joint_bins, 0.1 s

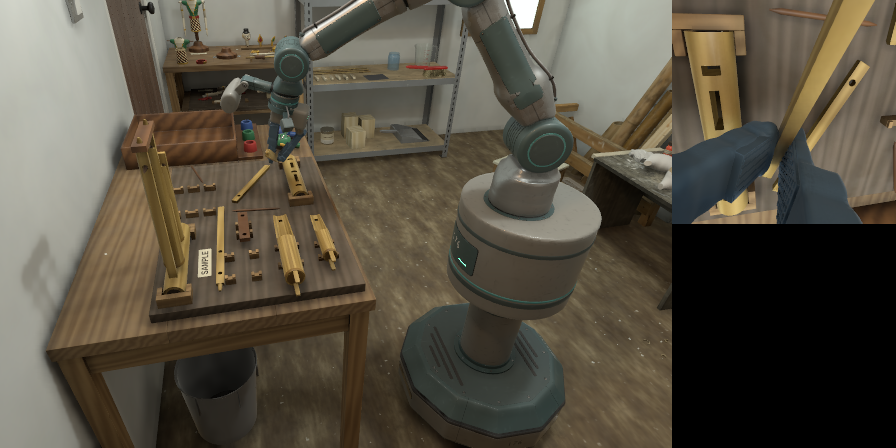R joints 10 29 93 -9 46 99, 643 -133 880, 20 -15 -97, 95 -21 23, 7. Torso joints 21. Base. Camera 669 871 1356, -15 -81 -56, -99 17 2

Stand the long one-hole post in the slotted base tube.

134 123 136 155 121 115 0 128 128 128 128
